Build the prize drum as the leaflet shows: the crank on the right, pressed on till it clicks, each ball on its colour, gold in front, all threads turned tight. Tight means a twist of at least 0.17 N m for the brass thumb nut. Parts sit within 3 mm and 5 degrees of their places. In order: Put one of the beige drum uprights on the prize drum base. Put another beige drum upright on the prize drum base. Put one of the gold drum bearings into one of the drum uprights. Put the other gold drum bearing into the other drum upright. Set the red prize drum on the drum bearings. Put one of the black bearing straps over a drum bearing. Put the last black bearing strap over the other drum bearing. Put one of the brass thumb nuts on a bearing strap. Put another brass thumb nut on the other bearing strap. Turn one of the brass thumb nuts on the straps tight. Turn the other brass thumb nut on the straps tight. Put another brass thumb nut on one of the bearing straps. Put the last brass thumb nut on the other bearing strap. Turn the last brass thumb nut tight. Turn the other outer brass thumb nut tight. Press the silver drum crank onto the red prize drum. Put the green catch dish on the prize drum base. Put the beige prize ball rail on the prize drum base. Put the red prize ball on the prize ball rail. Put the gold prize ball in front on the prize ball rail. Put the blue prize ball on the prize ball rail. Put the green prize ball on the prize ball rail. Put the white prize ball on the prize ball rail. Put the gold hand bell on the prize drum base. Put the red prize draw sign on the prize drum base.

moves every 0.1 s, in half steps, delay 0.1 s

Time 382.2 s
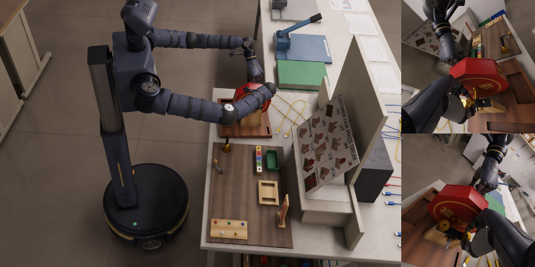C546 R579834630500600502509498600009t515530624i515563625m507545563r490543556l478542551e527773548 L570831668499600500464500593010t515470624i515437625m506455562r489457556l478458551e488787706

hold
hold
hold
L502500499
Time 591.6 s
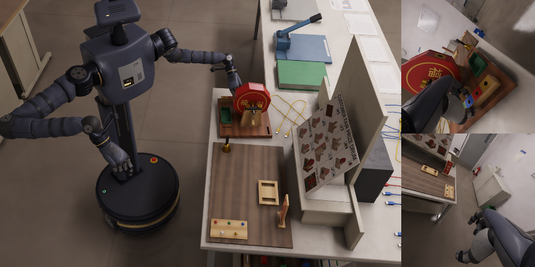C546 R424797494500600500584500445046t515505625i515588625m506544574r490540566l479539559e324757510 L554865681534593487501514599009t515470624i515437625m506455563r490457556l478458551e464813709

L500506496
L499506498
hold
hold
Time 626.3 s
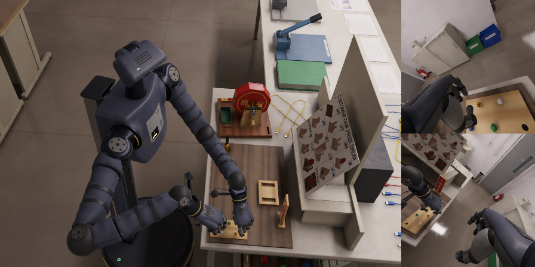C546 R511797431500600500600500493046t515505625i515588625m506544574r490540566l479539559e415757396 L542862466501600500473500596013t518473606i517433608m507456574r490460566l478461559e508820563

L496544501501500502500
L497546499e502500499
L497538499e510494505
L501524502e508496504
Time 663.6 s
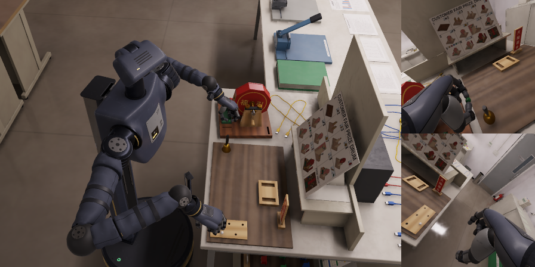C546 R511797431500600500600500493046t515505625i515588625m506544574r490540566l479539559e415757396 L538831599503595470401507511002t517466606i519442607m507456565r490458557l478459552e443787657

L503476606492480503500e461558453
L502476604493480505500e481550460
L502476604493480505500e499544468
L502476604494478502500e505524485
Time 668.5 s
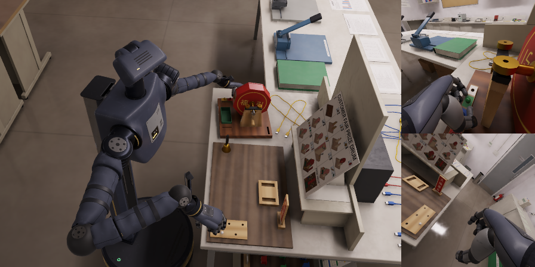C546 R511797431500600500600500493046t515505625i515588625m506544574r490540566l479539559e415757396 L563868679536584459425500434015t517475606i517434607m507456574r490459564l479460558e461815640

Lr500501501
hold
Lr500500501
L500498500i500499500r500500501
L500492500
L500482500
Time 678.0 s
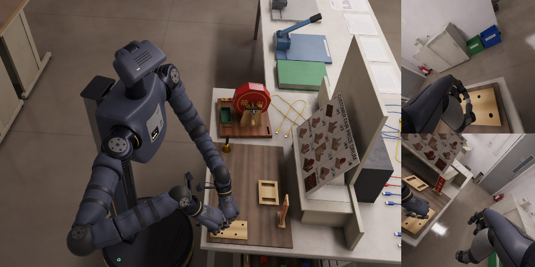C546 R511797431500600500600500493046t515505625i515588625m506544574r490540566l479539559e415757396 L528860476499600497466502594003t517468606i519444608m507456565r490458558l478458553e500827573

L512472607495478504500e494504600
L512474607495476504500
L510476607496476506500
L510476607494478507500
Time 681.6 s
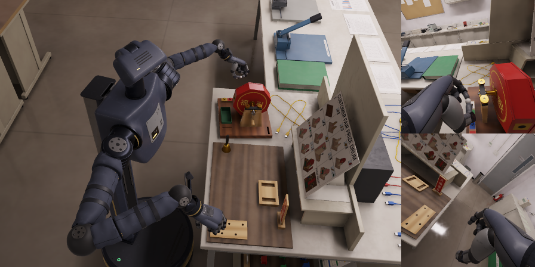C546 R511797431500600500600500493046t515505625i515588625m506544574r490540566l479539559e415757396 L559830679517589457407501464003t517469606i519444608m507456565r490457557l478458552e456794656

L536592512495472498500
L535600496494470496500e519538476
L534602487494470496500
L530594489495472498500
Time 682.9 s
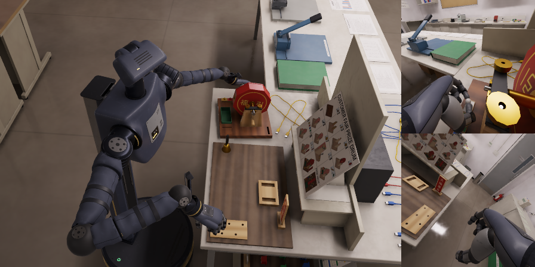C546 R511797431500600500600500493046t515505625i515588625m506544574r490540566l479539559e415757396 L572864680536584459425500434003t517469606i519444608m507456565r490457557l478458552e467808647

L497520499500498500500
L497522499
L499516498
L500508500
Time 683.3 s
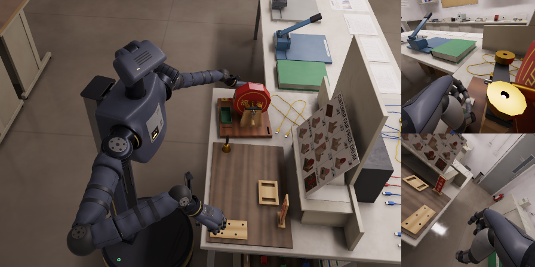C546 R511797431500600500600500493046t515505625i515588625m506544574r490540566l479539559e415757396 L571868680536584460425500434003t517469606i519444608m507456565r490457557l478458552e468809645

hold
L500502500
L500502500
hold
Lt499499500i501504498
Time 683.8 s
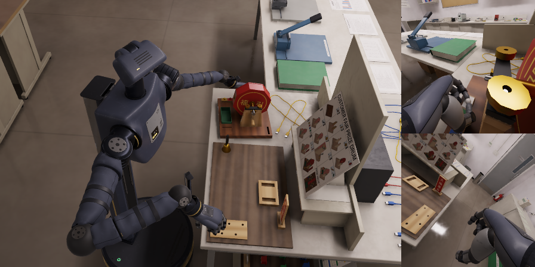C546 R511797431500600500600500493046t515505625i515588625m506544574r490540566l479539559e415757396 L571869680536584460425500434003t518469606i519444608m507456565r490457557l478458552e469810645

Lt499500500i500501499
Lt500501500i500499500
Lt500503500i500498500
Lt500504501i500497500
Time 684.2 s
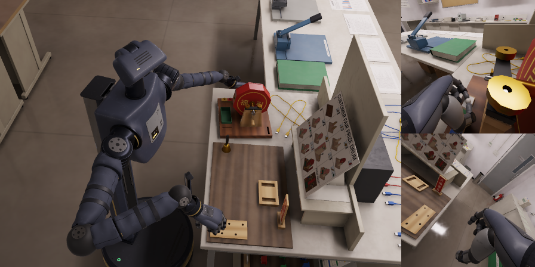C546 R511797431500600500600500493046t515505625i515588625m506544574r490540566l479539559e415757396 L571869680536584460425500434005t518469606i519443608m507456565r490457557l478458552e468810645

L500500500t499505502i499496500
Lt499507501i498490500m500501504r500500502l500501502
Lt499507500i499492500m500500506r501503504l501502505
Lm499500506r500502506
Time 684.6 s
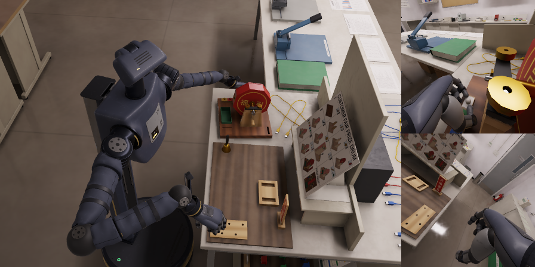C546 R511797431500600500600500493046t515505625i515588625m506544574r490540566l479539559e415757396 L571869680536584460425500434014t518475607i518436608m507457567r490458558l478459553e468810645

Lt499503500i500499500m499500505l500500503
Lt499498500i500502500m500500504r500500505l500501503
Lt500491498i501508497m500500501r500500501l500500501
Lt500487496i502512494m500500497r500500497l501500498
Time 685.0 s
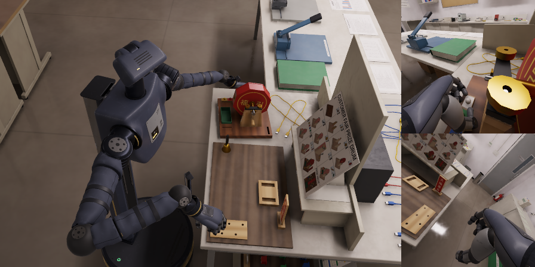C546 R511797431500600500600500493046t515505625i515588625m506544574r490540566l479539559e415757396 L571869680536584460425500434017t517477606i517434608m506457573r490460565l478461559e468810645

Lt501488496i502510495r500500497
Lt500502502i499493503m500500502r500500502l500500501
Lt500505503i498490505m500500502r500499503l500500502
L500498500t500506503i498490504m500500502r500500502
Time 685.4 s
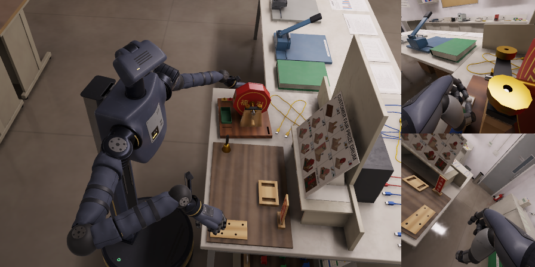C546 R511797431500600500600500493046t515505625i515588625m506544574r490540566l479539559e415757396 L571869680536584460425500434006t517469605i518439606m506457572r490460564l479461558e468810645

L500496500i500497501m500500502r500500502l500500501
L500496500i500499500
Li500501500r500500501
Lt500500499
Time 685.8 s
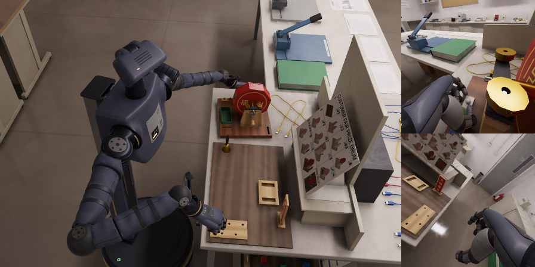C546 R511797431500600500600500493046t515505625i515588625m506544574r490540566l479539559e415757396 L571868680536584460425500434014t518474607i517433608m506457575r490460566l478461559e468810645

Lt500499499
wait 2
L500496500
L500488500
L499478503
L500470504
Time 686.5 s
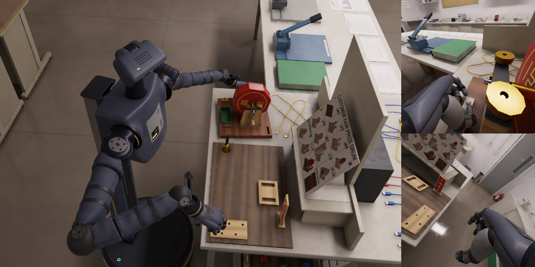C546 R511797431500600500600500493046t515505625i515588625m506544574r490540566l479539559e415757396 L571866680536584460425500434013t518473606i517433608m506457575r490460566l478461559e468809646

L501462508
L500460511
L500468511
L499478509
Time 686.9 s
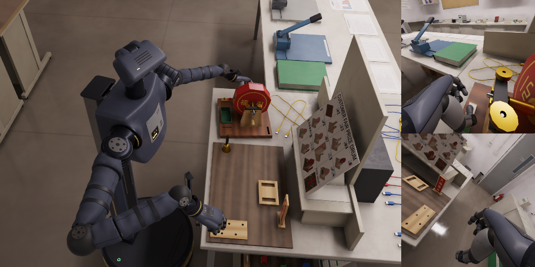C546 R511797431500600500600500493046t515505625i515588625m506544574r490540566l479539559e415757396 L571858682536584460425500434013t518473606i517433608m506457575r490460566l478461559e466806648

L500488504
hold
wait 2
Lt500501502i500499502
Lt500506509i498491510
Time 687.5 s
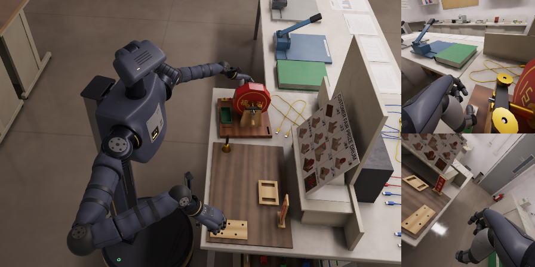C546 R511797431500600500600500493046t515505625i515588625m506544574r490540566l479539559e415757396 L571856683536584460425500434013t518473606i517433608m506457575r490460566l478461559e466805649

Lt500520517i497477516
Lt499532515i498469513
Lt500532507i500475505
Lt498520500i501485499
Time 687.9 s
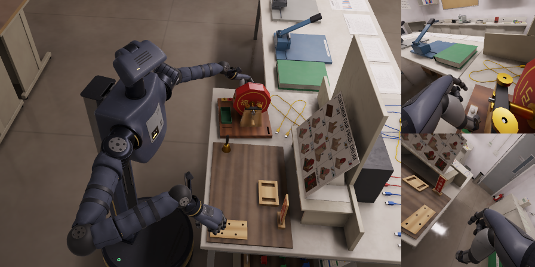C546 R511797431500600500600500493046t515505625i515588625m506544574r490540566l479539559e415757396 L571856683536584460425500434053t517498624i514404625m506457575r490460566l478461559e466805649

Lt498509499
hold
hold
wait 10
L490492502502506499500t500487502i500514502
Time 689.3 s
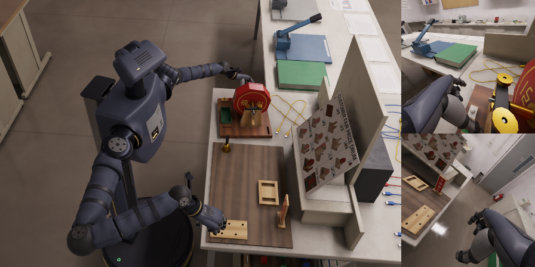C546 R511797431500600500600500493046t515505625i515588625m506544574r490540566l479539559e415757396 L571856683536584460425500434071t515512623i515395624m506457575r490460566l478461559e466805649

L478484504503512501500t500484502i500518502
L462472508505520502500t500486501
L450462510508528504500t500491500i500511500
L442456511508534504500t500492499i500511499
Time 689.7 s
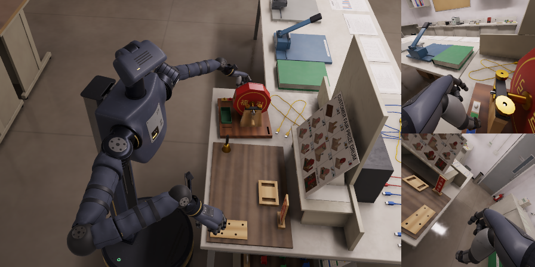C546 R511797431500600500600501493046t515505625i515588625m506544574r490540566l479539559e415757396 L565852684530586459418501443047t515496625i515412626m506457575r490460566l478461559e462803651

L439454508508536504500t500490500i500511500
L439456501510536503500t500490500i500512500
L439460491510538503500t500490500i500505500
L442464470510538503500t500491500i500505500
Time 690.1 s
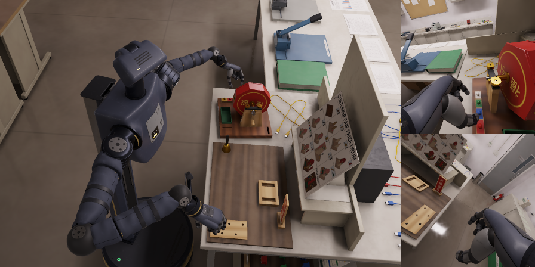C546 R511797431500600500600500493046t515505625i515588625m506544574r490540566l479539559e415757396 L551842685517590459406503467029t515485625i515426626m506457575r490460566l478461559e455798654

L443468451509536501500t500497499i501507499m500500499e451486501
L445470437509536501500t501482496i503523494m500500497r500500498l501500499
L446472430509536501500t500497499i500503499m500499500r499500500l501500500
L448474428508536499500t501481496i501513496m500500499r500500498l500500499
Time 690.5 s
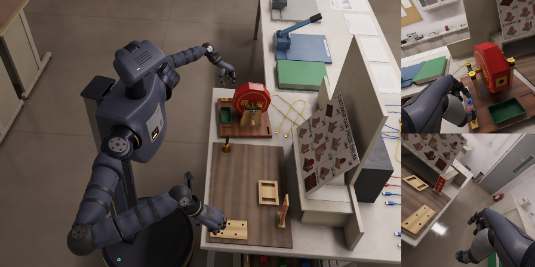C546 R511797431500600500600501493046t515505625i515588625m506544574r490540566l479539559e415757396 L538835673505593464400503494008t516472623i517441623m506457573r490460565l479461559e445795653

L448474428508536499500t499507502i498487503m500500502r500500501l500500501e462516478
L448474428509536501500e466518476
L449474425509538501500m500500501e471518474
L455478425508538499500e480522473
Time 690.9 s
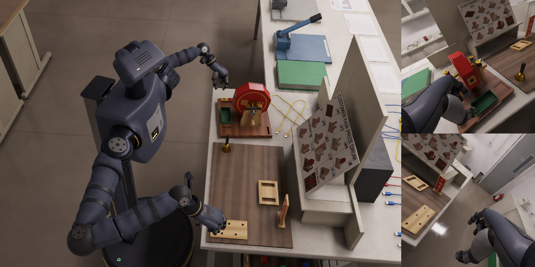C546 R511797431500600500600500493046t515505625i515588625m506544574r490540566l479539559e415757396 L526829658496596471402503522016t515475624i515432625m506457574r490460566l479461559e435797649

L464484426508536497500e482516481
L482494423508536497500
L502502418507536495500
L518510417506536493500
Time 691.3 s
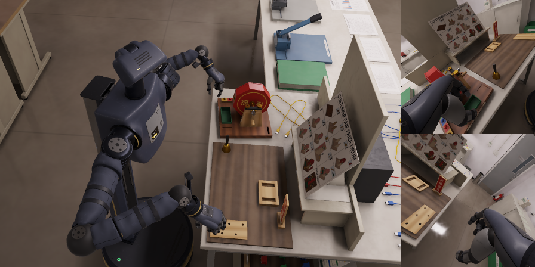C546 R511797431500600500600500493046t515505625i515588625m506544574r490540566l479539559e415757396 L520827641492598480412503548019t515477625i515430625m506457574r490460566l479461559e431800645

L526516416506536493500
L529516417506536493500
L527516417508536493500
L526516416507534491500
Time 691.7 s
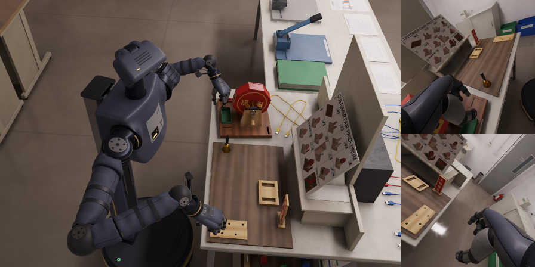C546 R511797431500600500600500493046t515505625i515588625m506544574r490540566l479539559e415757396 L526830623492599488430503571019t515477625i515430625m506457574r490460566l479461559e437802647

L526516416505534492500
L527516417505536492500
L527516417507536491500
L524514421506534493500
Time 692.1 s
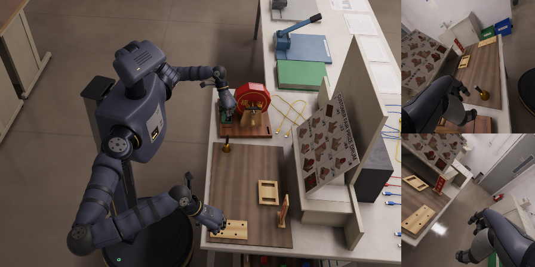C546 R511797431500600500600500493046t515505625i515588625m506544574r490540566l479539559e415757396 L532834605496600495452502588019t515477625i515430625m506457574r490460566l479461559e449802650

L522514428504530494500
L518510446504522494500
L511506466502514495500
L505502483
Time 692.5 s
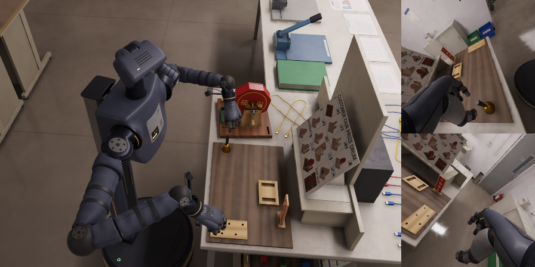C546 R511797431500600500600501493046t515505625i515588625m506544574r490540566l479539559e415757396 L536836591499600501471499596019t515477625i515430625m506457574r490460566l479461559e464801653

L500500496499502498500
L500500500
hold
hold
L500510500
